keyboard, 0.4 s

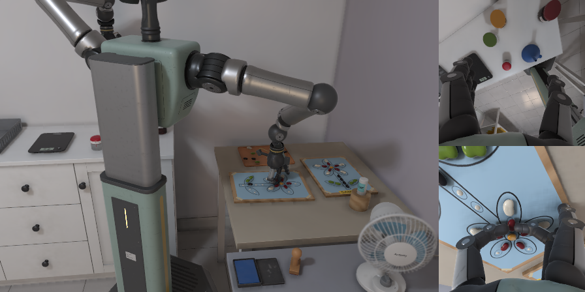R 253 819 1335, 5 100 6, 53 -7 84, 7, tips 0 -14 129, 23 83 143, 0 11 131, -23 87 141. L -508 412 1701, 0 100 0, 91 0 -42, 126, tips 0 76 145, 23 -74 147, 0 -74 147, -23 -74 147. Base. Camera 839, 1 44 90, 100 -1 0

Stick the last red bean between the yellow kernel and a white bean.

R> f4 z2 thumb 0 -3 1 middle 0 6 2 ring 0 -3 3
